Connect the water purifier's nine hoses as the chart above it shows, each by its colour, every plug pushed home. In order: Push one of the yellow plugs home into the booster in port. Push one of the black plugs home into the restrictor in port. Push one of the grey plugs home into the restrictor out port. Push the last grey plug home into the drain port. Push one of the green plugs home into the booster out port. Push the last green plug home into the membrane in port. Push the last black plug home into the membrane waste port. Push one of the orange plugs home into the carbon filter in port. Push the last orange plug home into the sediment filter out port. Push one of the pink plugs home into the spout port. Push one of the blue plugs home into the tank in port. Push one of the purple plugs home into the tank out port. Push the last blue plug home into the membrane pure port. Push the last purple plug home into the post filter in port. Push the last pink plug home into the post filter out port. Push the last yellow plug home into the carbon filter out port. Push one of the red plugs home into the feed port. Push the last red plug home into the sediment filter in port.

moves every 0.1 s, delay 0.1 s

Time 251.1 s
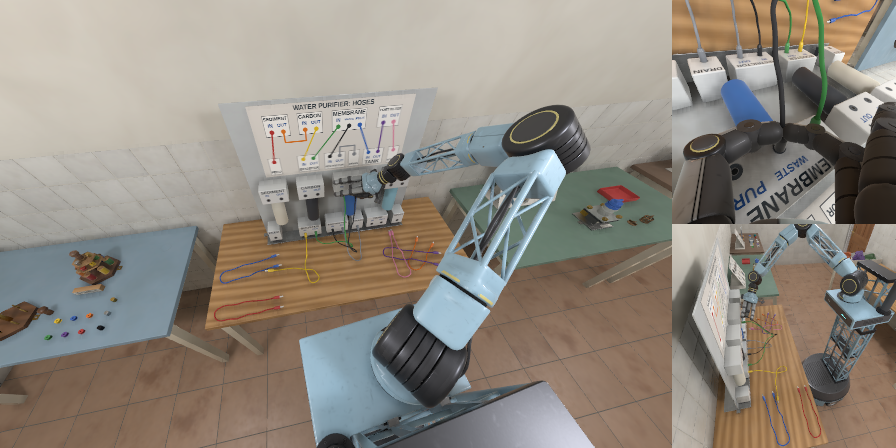C550 R522685454439575525421444477000t500487657i530615665m500508659r470617663e607563357 E484550

R496499518
R496499519r500500499
Rr500502498
Rr500501499
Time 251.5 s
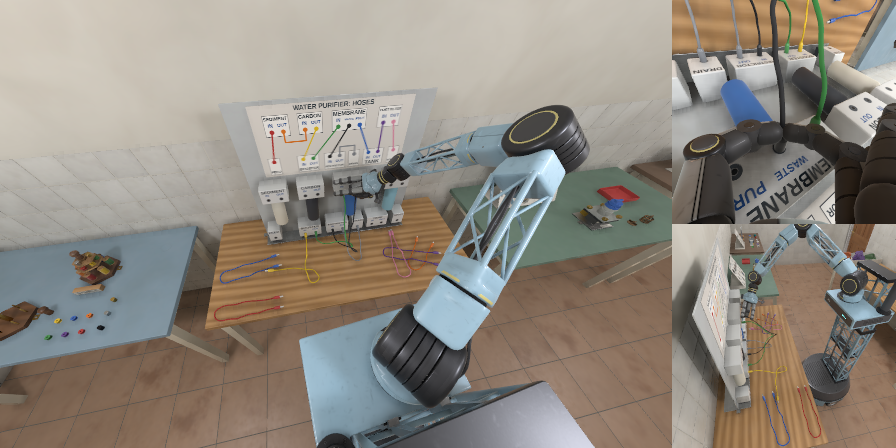C550 R521685454439575525421443477000t500486657i530619662m500508659r470618663e606563358 E484550

R496499520t500505499m500492498r500499501
hold
Rt500506498i500499500m500491497r500496503
hold
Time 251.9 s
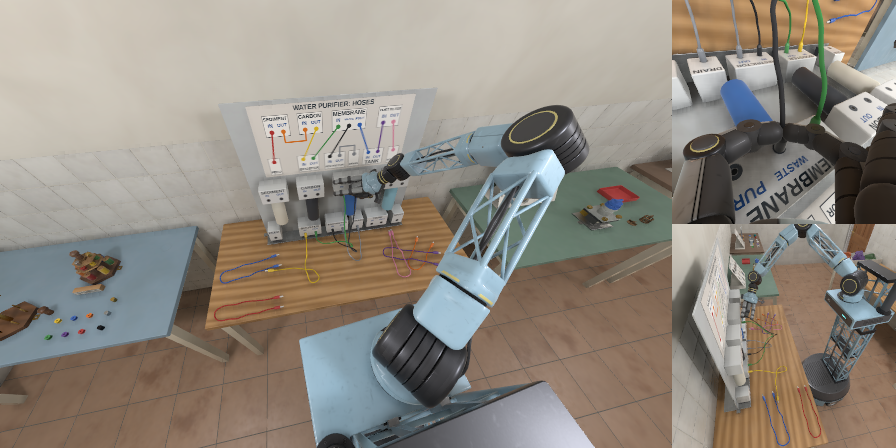C550 R521685454439575525421443477000t500486657i530619662m500508659r470617663e606564358 E484550

Rt500507498m500489496r500497502
R497499519i500504496
R497499514t500503499i500505496m500495498r500501499
R498499509t500495500m500506500r500507495
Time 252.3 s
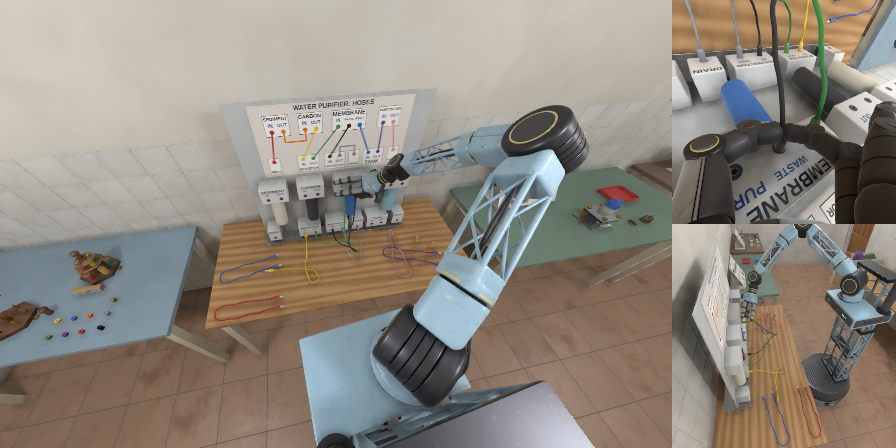C550 R521685454439575525421443477000t500487657i530613666m500508659r470614665e606564358 E484550

R499499503t500489501i500512490m500514501r500510492
R500500499t500489501m500515501r500508493
R500501496t500490501i500508493
Rt500495500m500504500r500505496
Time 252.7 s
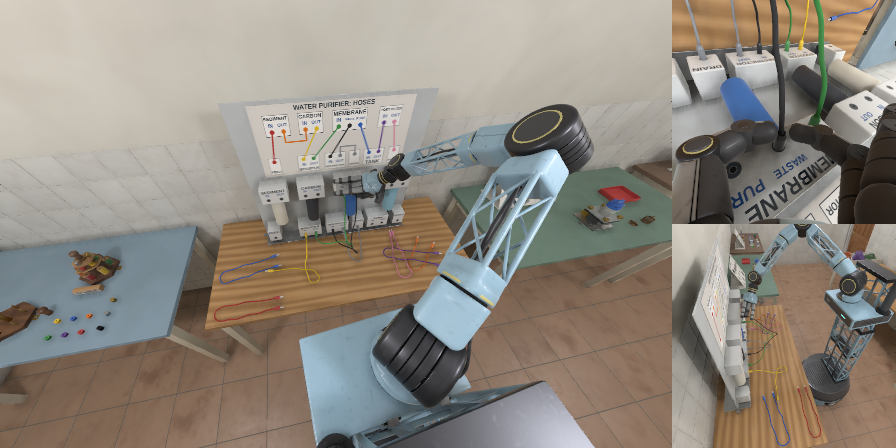C550 R522685453440575526420444477017t500479658i530622660m500519660r470621660e607563355 E484550

Rt500499500r500505496
R501500500
hold
hold
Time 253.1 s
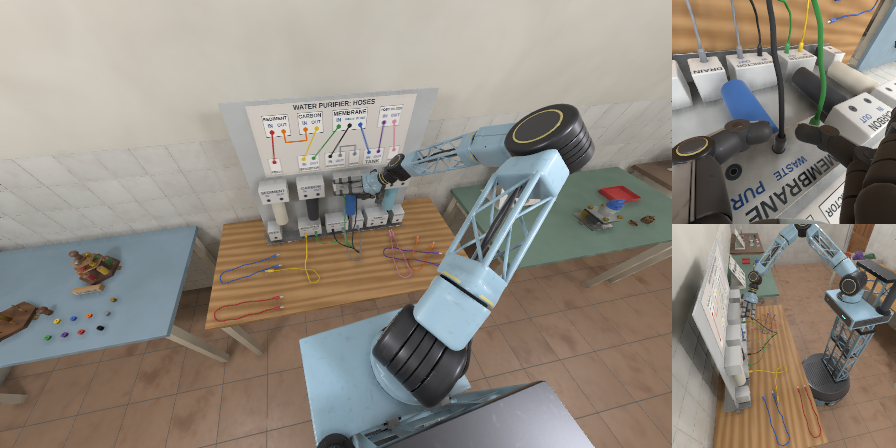C550 R522685452440576525420444477025t500475658i530625657m500523660r470624658e607562355 E484550

R499500499
R499500499
hold
hold
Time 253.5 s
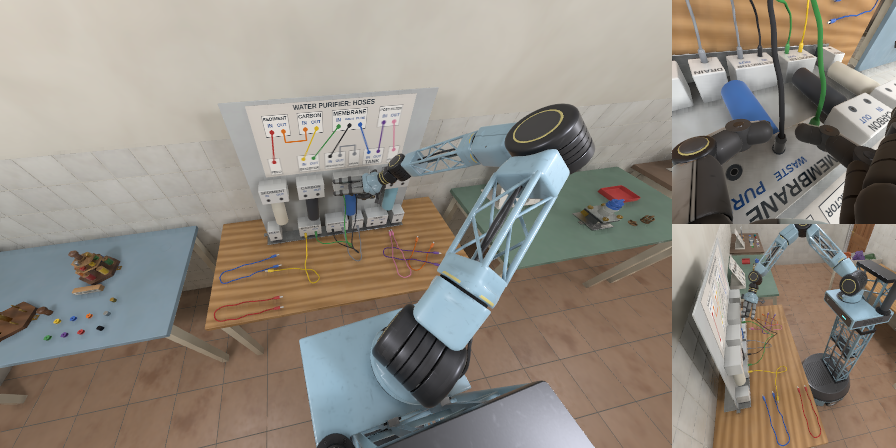C550 R522685452440576525420444477025t500475658i530625657m500523660r470625657e607562355 E484550

hold
hold
Re508507499
Re514512498
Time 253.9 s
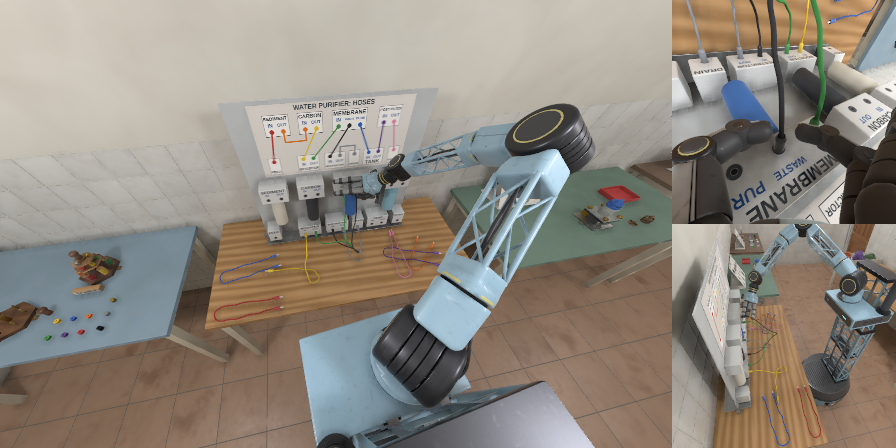C550 R522685452440576525420444477025t500475658i530625657m500523660r470625657e607562355 E484550

Re515514497
Re515515497
Re514515497
R499499500e514515498
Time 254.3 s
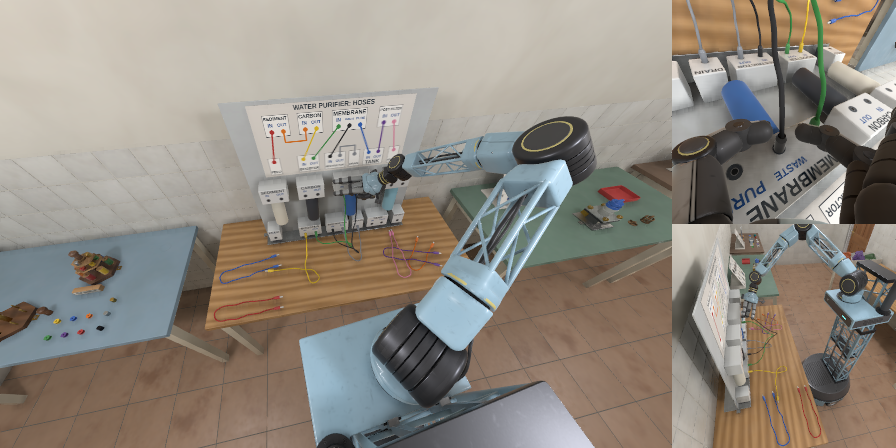C550 R522685452440576525420444477025t500475658i530625657m500523660r470625657e614568354 E484550

Re514516498
Re514517497
Re514518497
Re514518497
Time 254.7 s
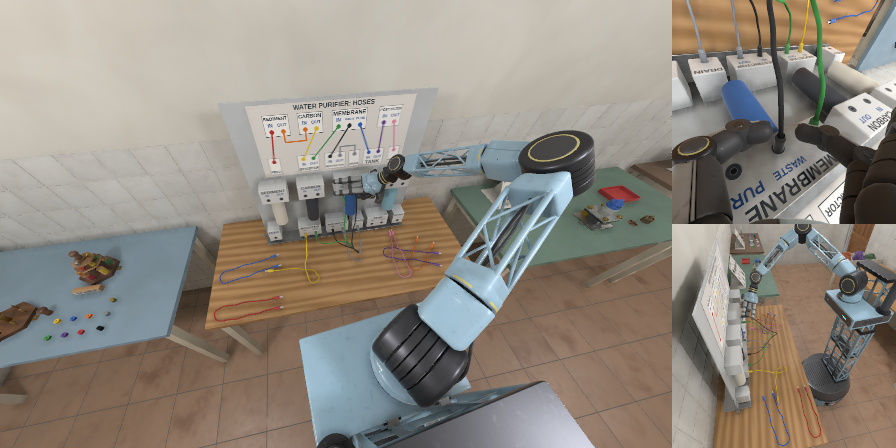C550 R522685452440576525420444478024t500475658i530625657m500523660r470625657e619574352 E484550

Re514519497
Re514521497
R499500500e514522497
Re513523497
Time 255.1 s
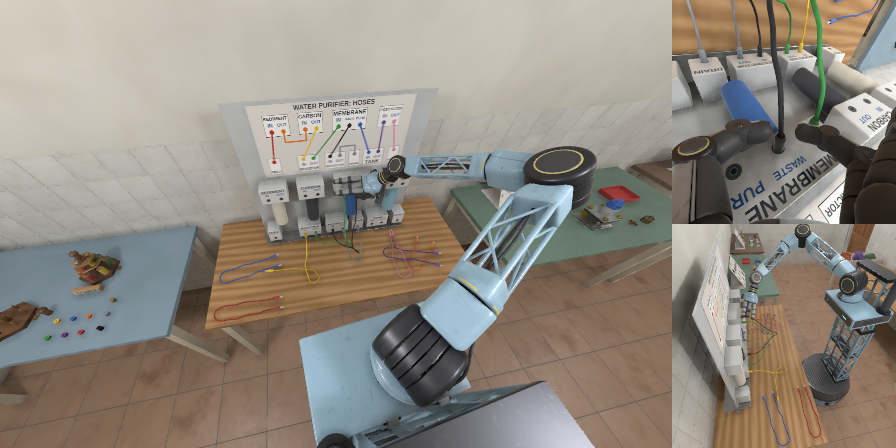C550 R522685452440576525420444478024t500475658i530625657m500523660r470625657e625583351 E484550

Re513525497
Re513527497
Re513528497
Re512530497
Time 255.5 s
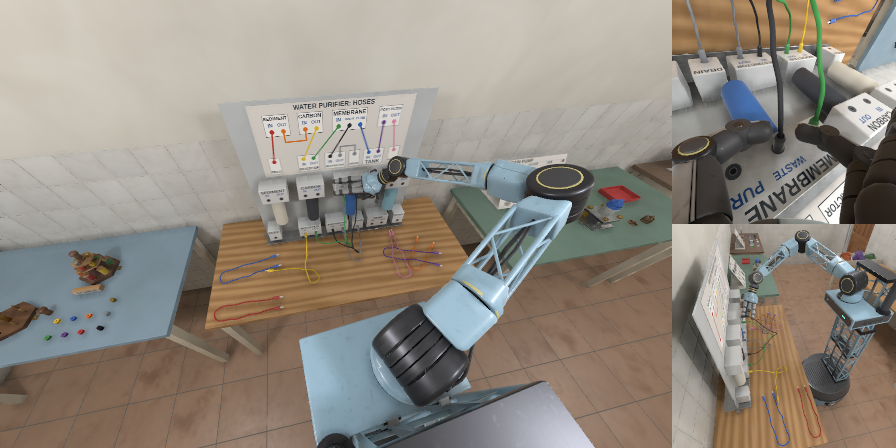C550 R522685452440576525420444478024t500475658i530625657m500523660r470625657e631593350 E484550

Re511531497
R499500500e510532497
Re509534497
Re508536497
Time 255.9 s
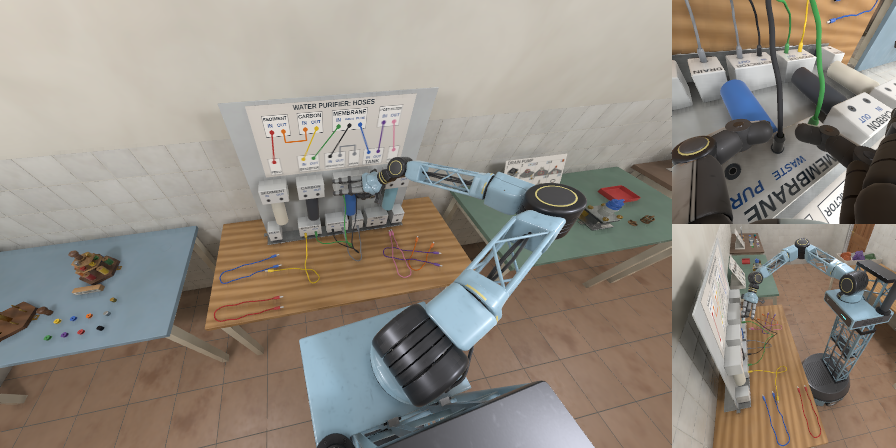C550 R522685452440576525420444478024t500475658i530625657m500523660r470625657e636607349 E484550

R500500500e506528497
Re503513498
hold
hold
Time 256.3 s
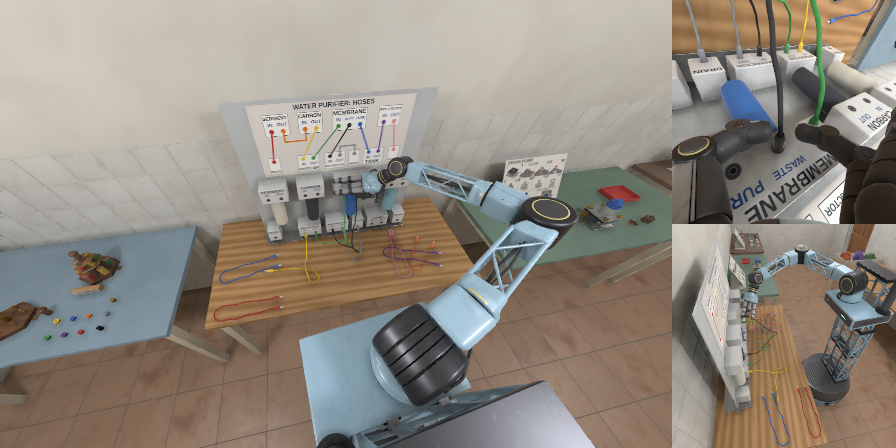C550 R522685452440576525420444478024t500475658i530625657m500523660r470625657e638618348 E484550

hold
hold
R508493492
R518487484
R535490482501502498500
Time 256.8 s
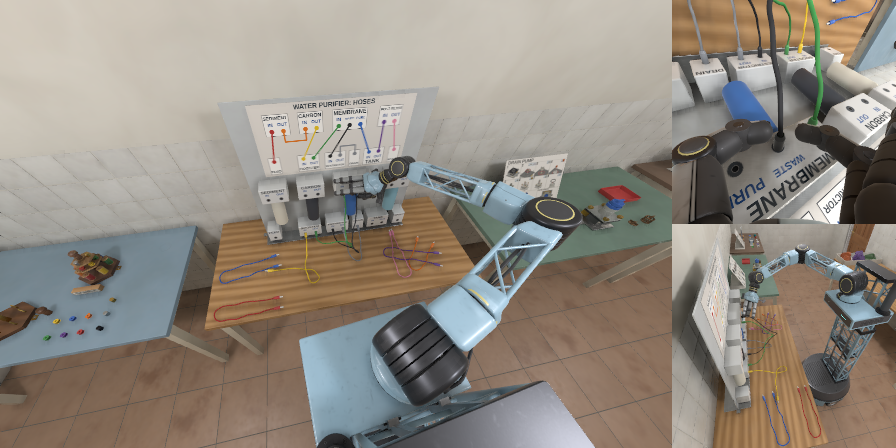C550 R523684450440576525420444478024t500475658i530625657m500523660r470625657e639617346 E484550

R548501486501504497500e522495465
R555512491501505496500e521501465
R557521494501505495500e518503468
R556527496501506494500e513501474
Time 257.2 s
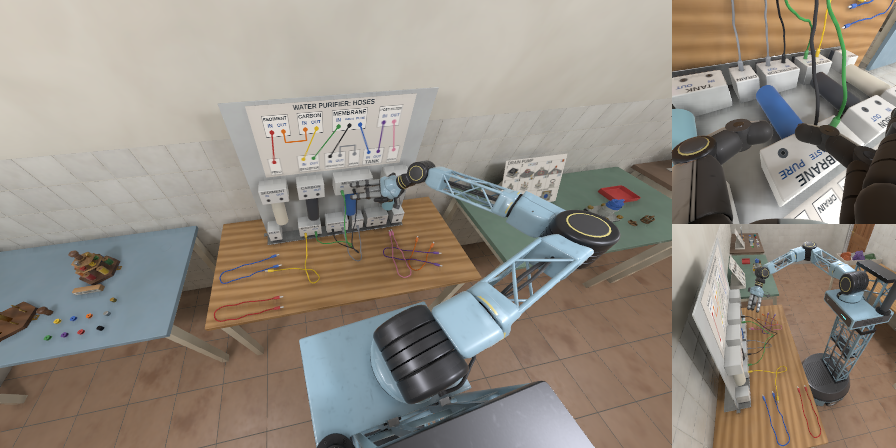C550 R542684444444578529417448481024t500475658i530625657m500523660r470625657e648614332 E484550

R553532497501506493500e511501477
R550536499500506492500e507498484
R547541499500506491500e504496490
R545543500500507490500e503497493
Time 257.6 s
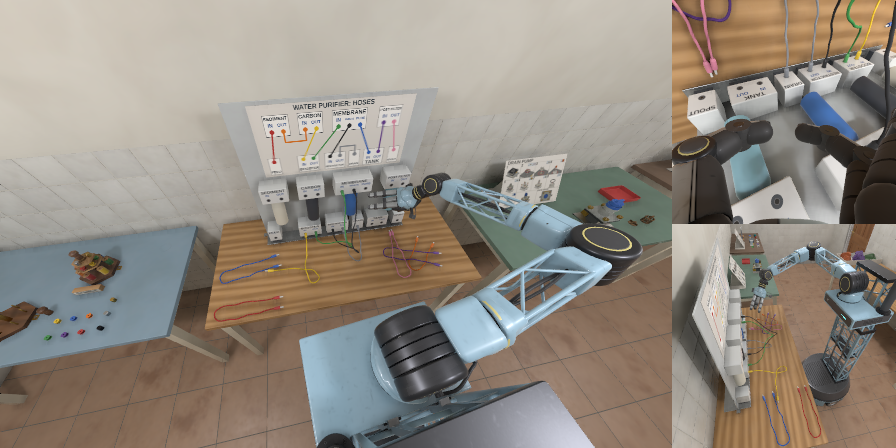C550 R569700443456583535410457489024t500475658i530625657m500523660r470625657e653615321 E484550

R544544500500507490500e501497497
R544544500500507491500e500500500
R543544499500508491500e500501500
R543545499500508490500e499503503
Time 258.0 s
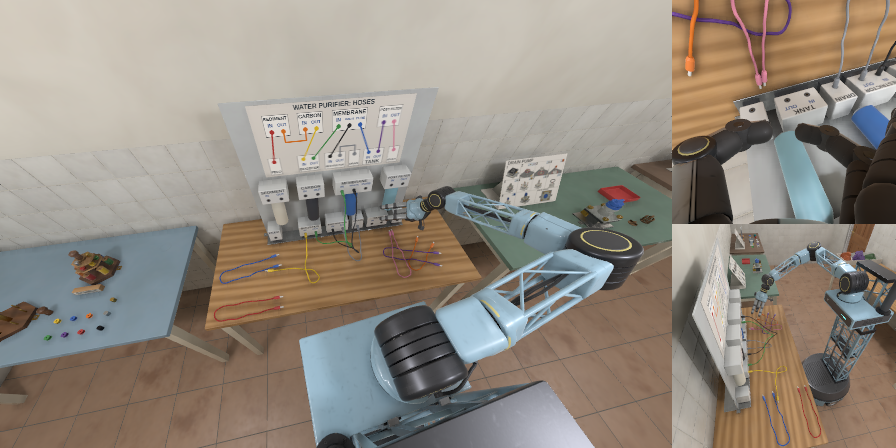C550 R589720443471588539405469499024t500475658i530625657m500523660r470625657e654617319 E484550

R543546501500509490500e498506506
R541545507499511491500e495509513
R540545512498513491500e492515520
R536543517498513490500
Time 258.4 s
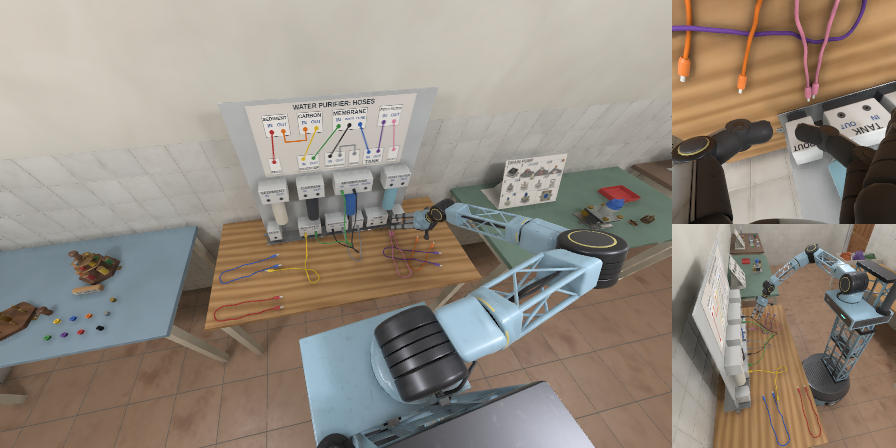C550 R608739444488591540403482513024t500475658i530625657m500523660r470625657e653620322 E484550

R531541518498513491500
R519536513499509494500
R509529506499505496500e494524510
R503516502500502498500e498517503
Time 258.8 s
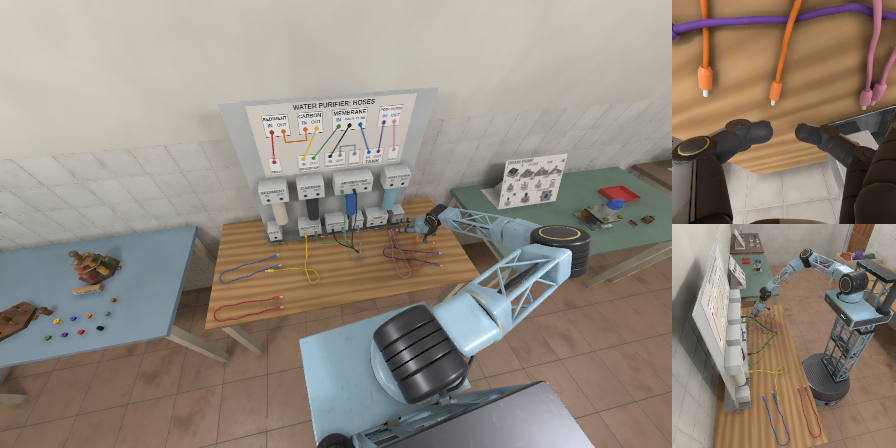C550 R620755450502592538404491527024t500475658i530625657m500523660r470625657e648628332 E484550

Re499505501
hold
hold
hold
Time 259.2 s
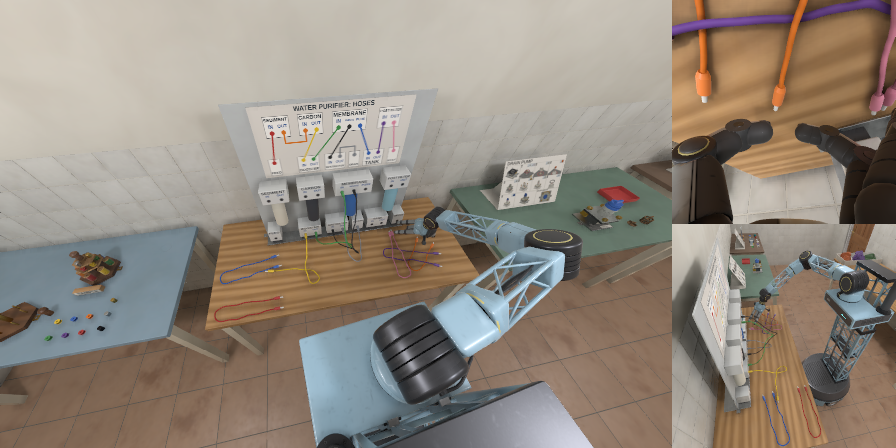C550 R621760450504592538405493529024t500475658i530625657m500523660r470625657e648633333 E484550

hold
R499499501
hold
hold
hold
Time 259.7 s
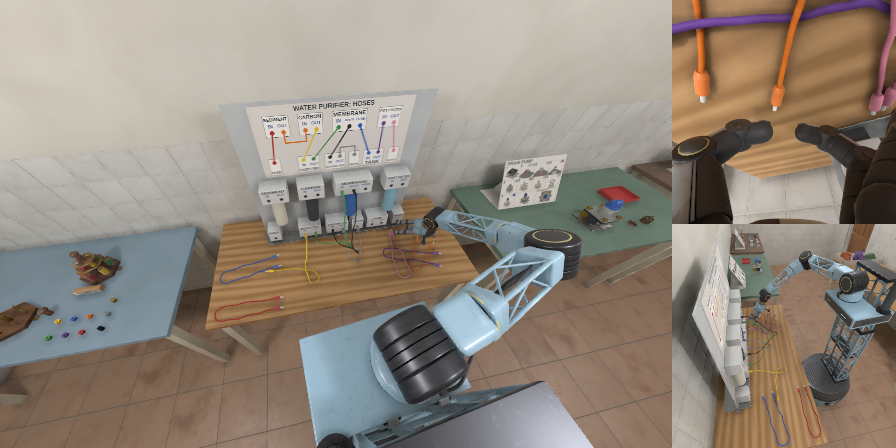C550 R620760451505592538405493529024t500475658i530625657m500523660r470625657e647633333 E484550

R498509492497499501500
R496518485495498501500e500507499
R496520486496498501500e500511499
R498517491497499501500e499511501
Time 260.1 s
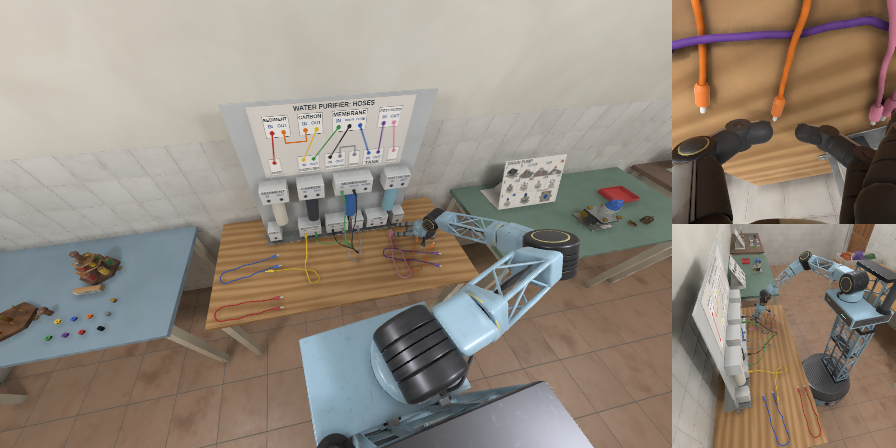C550 R620764447503594535404493528024t500475658i530625657m500523660r470625657e647634333 E484550

R499516495
R499515498
R500508500
hold
